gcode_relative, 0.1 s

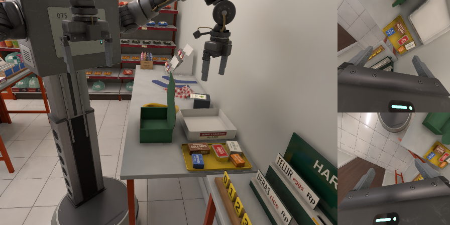R 374 -102 467, 0 0 -100, 0 100 0, 110. L 570 277 416, 0 0 -100, 0 100 0, 110. Base. Camera 936 -388 635, -58 67 -47, 74 68 5

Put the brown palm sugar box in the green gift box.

M100 (base) 0.0 0.0 3.7
